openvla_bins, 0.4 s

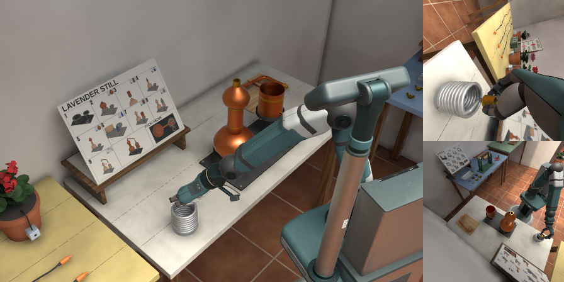R -91 189 1486, -29 29 91, -86 34 -38, 20, tips 15 27 124, 21 62 125, 4 61 125. Base. Camera 1264, 0 -75 -66

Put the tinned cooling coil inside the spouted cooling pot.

130 116 122 128 130 129 13 128 128 128 128 128 128 128 128 128 128 128 128
